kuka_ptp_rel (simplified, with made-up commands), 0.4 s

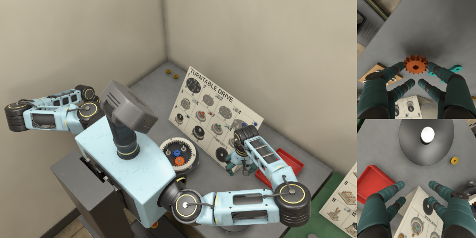R joints 113 53 -120 123 -85 73 110, 393 -189 150, 0 0 -100, -71 70 0, 46, tips 19 -31 131, 19 31 131, -19 31 131, -19 -31 131. L joints 92 133 -121 125 91 -52 -144, 243 443 49, 30 -25 -92, 64 77 0, 40, tips 19 27 131, 19 -29 131, -19 -10 127, -19 11 127. Torso joints 673. Base. Camera -205 -506 1310, 42 45 -79, 70 -71 -4

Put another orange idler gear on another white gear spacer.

R: PTP_REL {A1 -0.02, A2 -0.04, A3 0.01, A4 -0.06, A5 0.03, A6 0.00, A7 -0.03}
R: GRIP(45.9)
L: PTP_REL {A1 1.66, A2 -6.93, A3 0.78, A4 -1.52, A5 -1.23, A6 0.31, A7 8.78}
L: GRIP(25.5)
